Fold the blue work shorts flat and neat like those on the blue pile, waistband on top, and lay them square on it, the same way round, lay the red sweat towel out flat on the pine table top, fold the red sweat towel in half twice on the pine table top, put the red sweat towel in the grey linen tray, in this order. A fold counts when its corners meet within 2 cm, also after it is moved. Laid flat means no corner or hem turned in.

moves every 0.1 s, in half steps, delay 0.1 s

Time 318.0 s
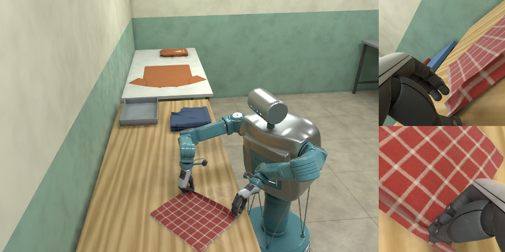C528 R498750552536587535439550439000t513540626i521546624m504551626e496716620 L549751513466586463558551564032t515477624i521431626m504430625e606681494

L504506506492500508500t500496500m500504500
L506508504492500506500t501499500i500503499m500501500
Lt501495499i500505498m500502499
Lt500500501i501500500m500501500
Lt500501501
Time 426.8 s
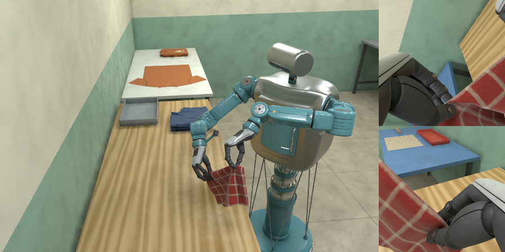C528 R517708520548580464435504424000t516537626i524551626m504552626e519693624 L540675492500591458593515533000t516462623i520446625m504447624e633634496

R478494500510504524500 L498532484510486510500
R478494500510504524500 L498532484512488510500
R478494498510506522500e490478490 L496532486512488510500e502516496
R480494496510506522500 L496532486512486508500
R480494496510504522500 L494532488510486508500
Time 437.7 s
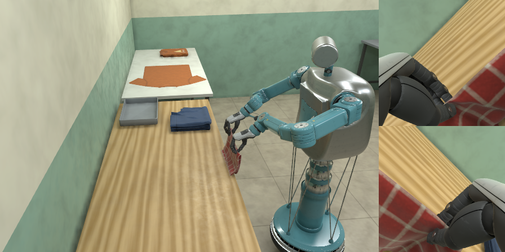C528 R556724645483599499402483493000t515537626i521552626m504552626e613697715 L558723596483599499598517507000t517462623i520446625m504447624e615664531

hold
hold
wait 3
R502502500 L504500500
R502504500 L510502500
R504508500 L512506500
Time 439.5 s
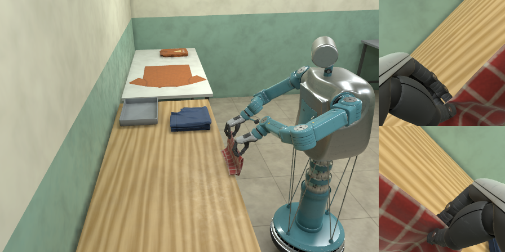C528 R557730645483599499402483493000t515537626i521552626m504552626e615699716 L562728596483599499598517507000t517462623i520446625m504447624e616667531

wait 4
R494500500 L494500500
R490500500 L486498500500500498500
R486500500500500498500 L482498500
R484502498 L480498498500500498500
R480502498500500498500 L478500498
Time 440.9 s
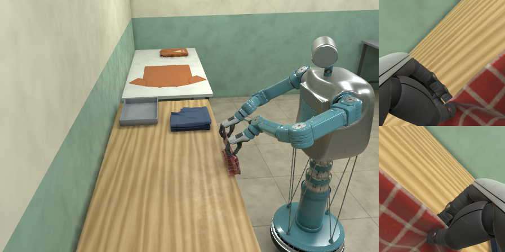C528 R548731645486599499401486493000t515537626i521552626m504552626e612697712 L551728596486599499599514508000t517462623i520446625m504447624e614665534

R476508500500500498500 L466508498
R474510498 L466510498500500498500
R474512498500500498500 L466512498
R474514498 L468512498
R476516498500500498500 L470516498500500498500
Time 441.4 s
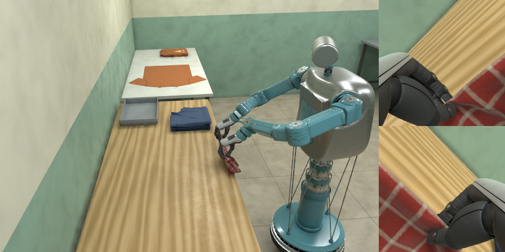C528 R541734644488599499401488493000t515537626i521552626m504552626e611696708 L541731595488599499599512508000t517462623i520446625m504447624e612666538

R478516498e492492490 L470520498
R478518500 L472522498
R480520500500500498500 L474524498500500498500
R482520498 L476526498
R482518500500500498500 L478524498
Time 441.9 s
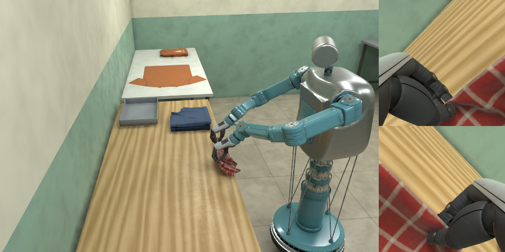C528 R535739644490599500401490493000t515537626i521552626m504552626e609695705 L534737595490600499599510508000t517462623i520446625m504447624e610670544

R484520500 L482524500500500498500
R486520500500500498500 L484526498
R490520500 L486524498
R490516498 L490522498
R492516500 L492522500
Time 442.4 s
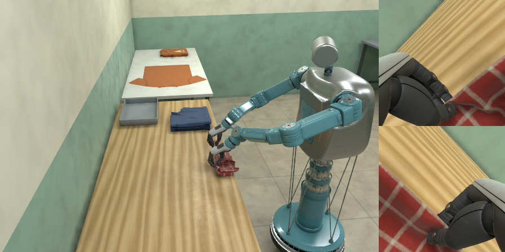C528 R532744643491600500401491493000t515537626i521552626m504552626e608696701 L530743594491600499599509508000t517462623i520446625m504447624e609674549

R494516500 L492520500
R496514500 L494516500e498504510
R498510500 L496514498e498502508
R498506500 L498508498
hold
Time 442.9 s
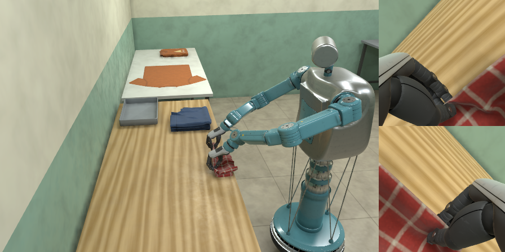C528 R531747643491600500401491493000t515537626i521552626m504552626e609696700 L529747594491600499599509508000t517462623i520446625m504447624e609675551

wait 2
Rt501517494i499490496m501495497 Lt500492497i500506498m501501499
R500498500t500503498i500504500m500507499 L500498500t499504500i501495500m500491501
R500496500t500486499i500517501m500517500 L500496500t499516501i501483501m500481501
R500494500t500481499i499520500m500522501 L500494500t499521501m500484500
R500492500t500481499i499521499m501516499 L500492500t499517501i500483500m500486500
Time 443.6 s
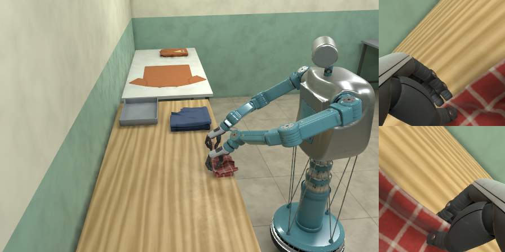C528 R531747643491600500401491493023t515527625i521563627m504567626e609696700 L529747594491600499599509508027t516474624i521433626m504431625e609675551

R500490500t500490499i500513498m500510499 L500490502
Rm500504499
Rt500499500 Lt500501500i500498500
hold
hold
R502488500 L500486500
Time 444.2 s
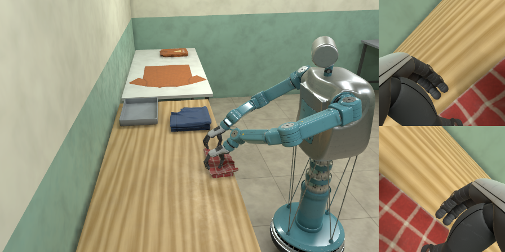C528 R531746643491600500401491493044t515517624i521576625m504576625e608696700 L529746594491600499599509508044t515483624i521424625m504424625e609674550

R502476500 L502472500
R504468500 L506464500
R506466500500500502500 L508464500500500502500
R510468502 L512468500500500504500
R516472502500500504500 L520472500500500504500
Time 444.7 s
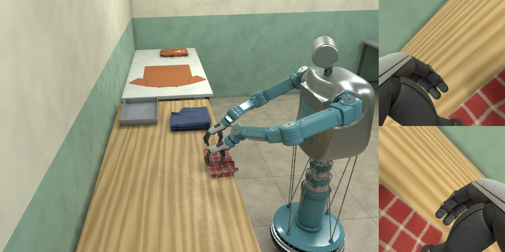C528 R532738643490600500401490493044t515517624i521576625m504576625e608694703 L530738594490599499599510508044t515483624i521424625m504424625e609670546

R526476502498500506500 L532478500500500506500e508484468
R536480504498500508500e512504534 L544480501500500510500e512486462
R546482507500500512500 L558484501500500512500e517494458
R556486509500500514500 L566488499500500512500
R558492511500500512500 L566494499498500512500
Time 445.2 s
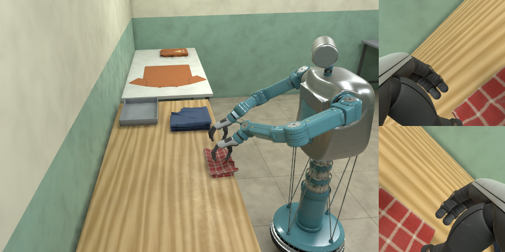C528 R541732645482598499402482493044t515517624i521576625m504576625e612697712 L541732594481598499598519507044t515483624i521424625m504424625e613668536

R556496511500500512500 L564498501498500512500
R552502509500500512500 L560502501500500510500
R548506509498500512500 L554506501500500510500e514510482
R544510509500500510500 L550510501498500510500
R540512509500500508500 L548512501498500508500
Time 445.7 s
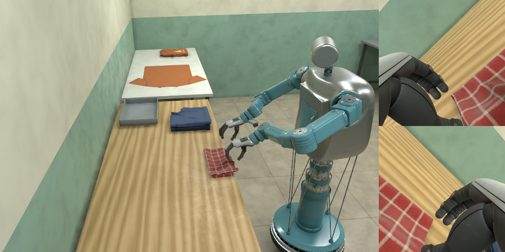C528 R555732647470595498405470493044t515517624i521576625m504576625e620702719 L557732594470595498595530507044t515483624i521424625m504424625e618672530

R536514506500500508500 L544516501500500508500
R532516506500500508500 L538516500500500508500
R528516506500500506500e516508514 L532514500498500506500
R522514506500500504500 L526512500498500504500
R512508502500500502500 L514508500500500502500e500504502
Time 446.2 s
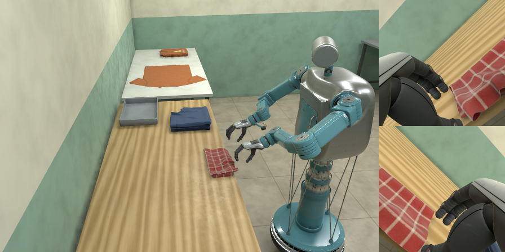C528 R564736649463593497407463493044t515517624i521576625m504576625e625705723 L568736594463593497593537507044t515483624i521424625m504424625e620677528

L504504500
hold
R500500500
R500500500500500502500t500501500i500499500m500499500 Lt500499500i500501500m500501500
R502504502500500506500t500504500i500498500 L504504502500500506500t500496500i500502500
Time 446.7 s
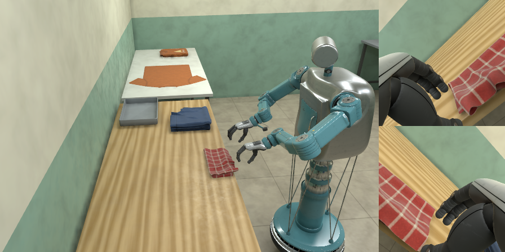C528 R564736649462593497408462493044t515517624i521576625m504576625e626705723 L569736594463593497593537507044t515483624i521424625m504424625e620677528

R506510502500500512500t500501500i500499500 L506510504500500512500t500499500i500501500
R508514500498500516500 L510514504498500516500
R508516500498500518500 L508514504498500518500
R508520502500500520500 L508518504498500522500
R506522502498500524500 L508520506498500524500
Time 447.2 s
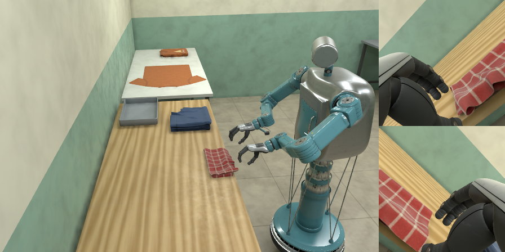C528 R566740649449586496414449494042t515519624i521575625m504575625e631709724 L570740595449586496586551506041t515481624i521425625m504425625e621684531

R506524502498500526500 L508522506498500526500e504532522
R506524502498500528500 L506522506498500528500e504532526
R504524502498500528500 L504524508498500528500e506536528
R504526502498500530500 L504524506500500528500
R502526500498500530500 L502522506500500530500
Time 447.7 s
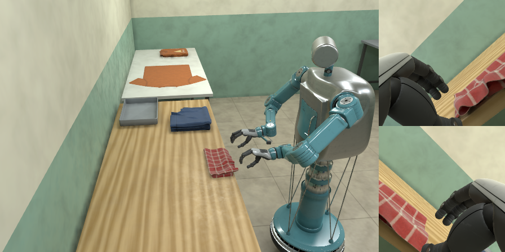C528 R566746650429570495430428495042t515519624i521575625m504575625e638714723 L571745597429570495570572505042t515481624i521425625m504425625e623693538

R500524500498500530500e508514482 L498522508498500530500e524550526
R496524500498500530500 L496522508498500528500e532554524
R492522500498500528500 L494522504498500528500e530548526
R488522500498500526500 L490520504498500526500
R486520500500500524500 L488518504498500524500
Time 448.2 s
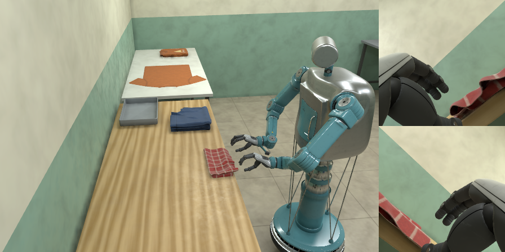C528 R564751650412548493452412497042t515519624i521575625m504575625e639718716 L569750599413548493548588504042t515482624i521425625m504425625e629705545

R488518500500500522500 L488516506498500522500e516530532
R488516500498500520500 L490514504500500520500e522530528
R488514500498500516500 L490514502500500516500e518524528
R490510500500500512500 L490510502498500514500
R494506500500500508500 L494506502
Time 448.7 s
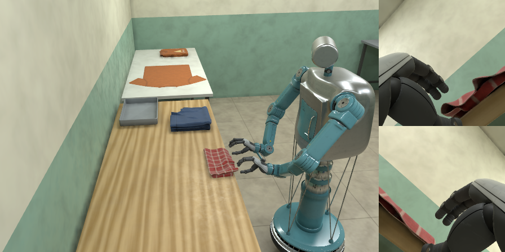C528 R561755650406532493468405497042t515519624i521575625m504575625e638720707 L566753600405532493532595502042t515482624i521425625m504425625e633712553

hold
hold
hold
R494500500 L496500498
R490500500 L492500498
R488500498 L488498498
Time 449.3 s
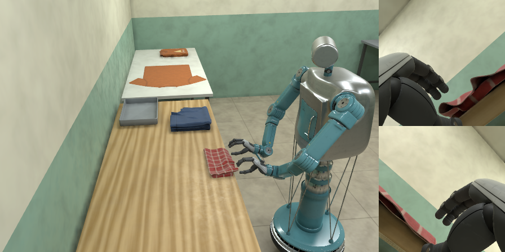C528 R560755650405531493470405498042t515519624i521575625m504575625e637720706 L565753600405531493531595502042t515482624i521425625m504425625e633712554

R486500498 L486498498
R484500498 L484500496
R482500500 L484500496
R482498500 L484498496
R484496500 L486498496
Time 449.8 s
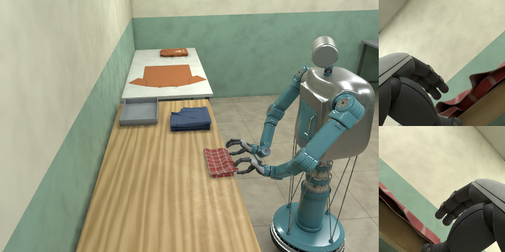C528 R556755649405531493470405498042t515519624i521575625m504575625e635720704 L561753599405531493531595502042t515482624i521425625m504425625e632711554

R488494498 L488500498
R492494498 L490500498
hold
R498500500
hold
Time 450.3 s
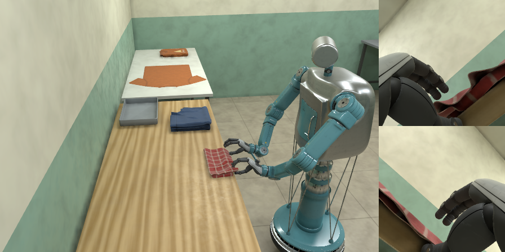C528 R553754649405531493469405498042t515518624i521575625m504575625e634719703 L558753598405531493531595502042t515482624i521425625m504425625e632711555

hold
R498500500t500504500i500496500m500495500 L500500500t500496500i500504500m500505500
R496498500
Ri500496500m500495500 Lt500496500i500504500m500505500
R494496500t500505500i500496500m500495500 Lt500496500i500504500m500505500
Ri500496500m500495500 Li500504500m500505500
R492496502t501506500i500496500m500495500 Lt500496500i500504500m500505500
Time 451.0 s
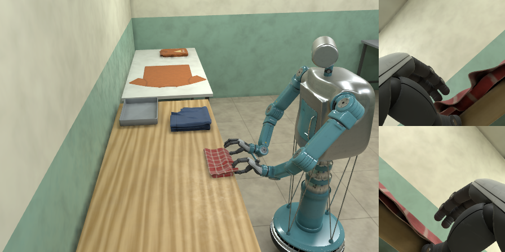C528 R553754649405531492469405497036t514518625i521570625m504568625e634719704 L558753598405531493531595502030t515477624i521431625m504432625e632711555

R492496502t501507500i500496500m500495500 Lt500496500i500504500m500505500
R490494502i500496500m500495500 Lt500496500i500504500m500505500
R488494500t501509499i500496500m500495500 Lt500496500i500504500m500505500
R486496500t501510499i500496500m500495500 Lt500496500i500504500m500505500
Ri500496500m500495500 Lt500496500i500504500m500505500
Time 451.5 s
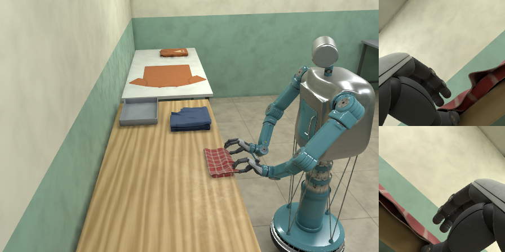C528 R553753649406532492468405497030t514517625i521563625m504560625e634719704 L559753598405531493531595502018t515471624i521437625m504440625e632711555

Ri500496500m500495500 Lt500496500i500504500m500505500
Ri500496500m500495500 Lt500496500i500504500m500505500
Rt501511499i500496500m500495500 Lt500496500i500504500m500505500
Ri500496500m500495500 Lt500496500i500504500m500505500
Rt501512499i500495500m500495500 Lt500495500i500505500m500506500
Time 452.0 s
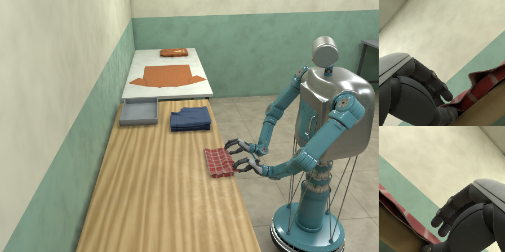C528 R553753649406532492468405497023t514517625i521557625m504553625e634719704 L559753598405531493531595502005t516465624i521443625m504447626e632711555

Ri500495500m500495500 Lt500495500i500505500m500506500
Rt502513499i500495500m500496500 Lt500495500i500505500
Rt502514499i500495500 Lt500494499i500506499
Rt502515499i500495499 Lt500496500i500507499
Rt501515499i500495499 Lt500493498i499504499m500503498
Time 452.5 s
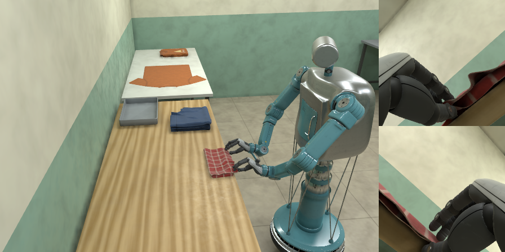C528 R553754649406533492467405497015t514519626i521550626m504547626e634719704 L559753598405531493531595502000t515463625i522448626m504451627e632711555

Rt501516499 Lt501487496i499507497m501505497
Rt501518499 L498502500t501481493i498510496m501506496
Rt502519498 L496502500t501480493i499511496m501507496
Rt502521498
Rt502522498
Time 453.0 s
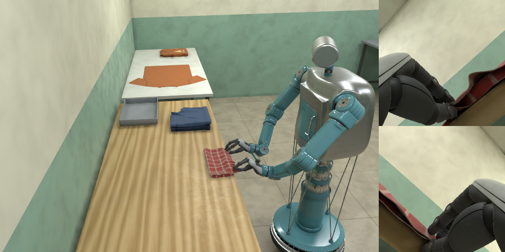C528 R554754649406533492467406497010t513521627i521545624m504547626e634719704 L558753598405531493531595502000t515463626i521450626m504452626e632711555

Rt502522498 Lt502479493
Rt502524497
R482492504t501522497
R488496504t502520497i500505502m500503500
R496500504t502511498i501512503m500511501
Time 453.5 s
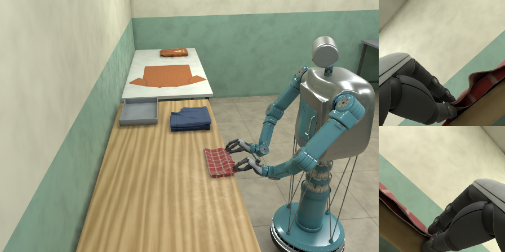C528 R554754649406533492467406497006t513525628i521545624m504547626e635719704 L558753598405531493531595502000t515463626i522450626m504452626e632711555

R498502504t501500498i500518502m500515500
R498504502t501497497i500516501
R500504500t501499496i500513500m500510499
Ri500506499
hold
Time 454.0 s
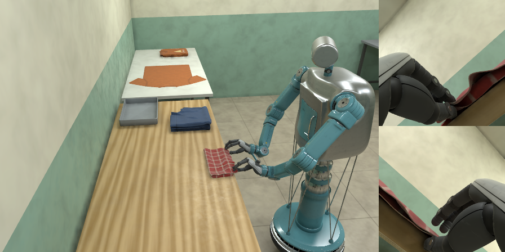C528 R554755649405531493469405498022t515528624i521565626m504563625e635720703 L558753598405531493531595502000t515463626i522450626m504452626e632711555

Rt500500501
hold
hold
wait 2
R500492500
R500486500
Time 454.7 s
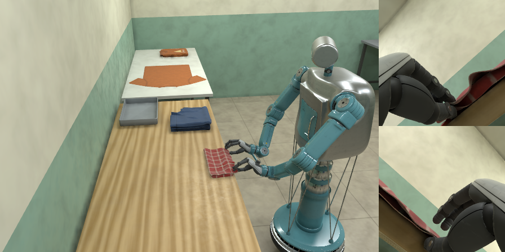C528 R554755649405531493469405498023t515528625i521565625m504566625e635719704 L558753598405531493531595502000t515463626i522450626m504452626e632711555

R500482502
R500482502
R498486500
R496490498
R492494500
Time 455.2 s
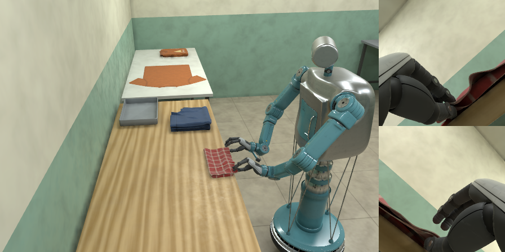C528 R554751649405531493469405498023t515528625i521565625m504566625e635719706 L558753598405531493531595502000t515463626i522450626m504452626e632711555

R490498500
R488500498
R490500498
R494500500
hold
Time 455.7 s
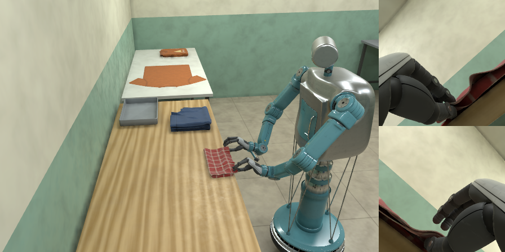C528 R552750649405531493469405498023t515528625i521565625m504566625e633718705 L558753598405531493531595502000t515463626i522450626m504452626e632711555

hold
Rt500504500i500497500m500498500
R500502500t500506500i500495500m500496500
R502504500i500495500m500496500
R502506500t500505500i500495500m500496500
R502506500t500505500i500495500m500496500
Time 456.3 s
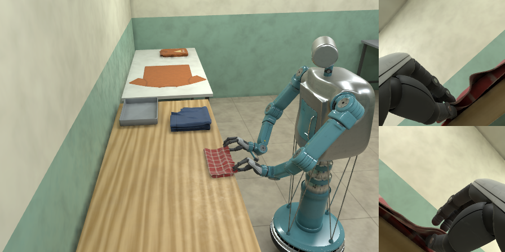C528 R552751649405531493469405498013t515533625i521561625m504562625e634718705 L558753598405531493531595502000t515463626i522450626m504452626e632711555

R502504500t500505500i500495500m500496500
R502504500t500505500i500494500m500495500
Rt500505500i500494500m500495500
Rt499505499i500494499m500495500
Rt499507499i500493498m500495500
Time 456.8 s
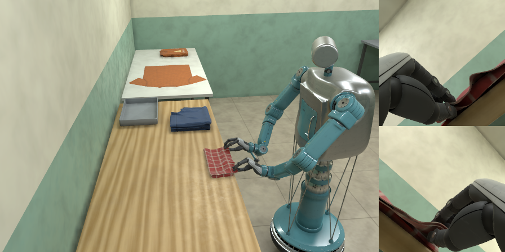C528 R552752649405531493470405498002t516538625i521554626m504556625e634719705 L558753598405531493531595502000t515463626i522450626m504452626e632711555

Rt499505499i500493498m500494500
Rt500503499i500497499m500494499
Rm500493499
Rt500511497i499494498m501496498
Rt501517495i498490497m501496497
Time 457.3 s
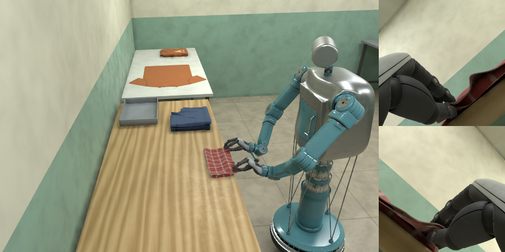C528 R552752649405531493469405498000t516536626i522553626m503551627e634719705 L558753598405531493531595502000t515463626i522450626m504452626e632711555

Rt501521493i498488495m501495496
Ri498487495
hold
hold
hold
R498494502500500496500 L498492498500500498500
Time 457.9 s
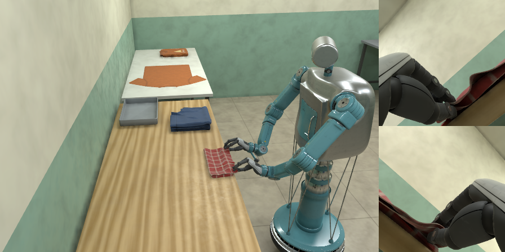C528 R552752649405531493469405498000t515538626i520552626m504552626e634719705 L558753598405531493531595502000t515463626i522450626m504452626e632711555

R498486502500500492500 L496484498502500494500
R496478502500500492500 L494478498502500492500
R496476500502500492500 L494476498500500492500
R496474502502500490500 L494474498500500490500
R496474502500500488500 L492472498500500490500e484474474
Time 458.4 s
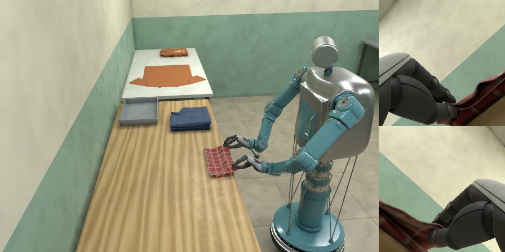C528 R551747650408539493462408497000t515538626i520552626m504552626e634717711 L557747598408538493538592503000t515463626i522450626m504452626e630707548

R494470502500500490500e490486526 L492468498500500488500
R492468502502500490500 L490466498500500488500
R492466500502500488500 L488466498502500488500
R492464500500500486500 L488464498502500488500
R490462502500500486500 L486462496500500488500
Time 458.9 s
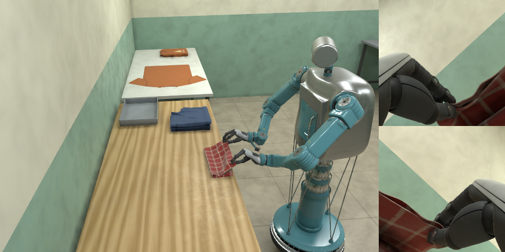C528 R549738650413549494451413496000t515538626i520552626m504552626e631713717 L554739597413549493548587504000t515463626i522450626m504452626e626700541

R486462502500500486500 L484460496500500486500
R484460502500500486500 L482460496502500486500e486464478
R482458500502500486500 L480458494502500486500
R482458500502500484500 L480456496500500484500
R482456500500500484500e476474510 L482456496500500484500
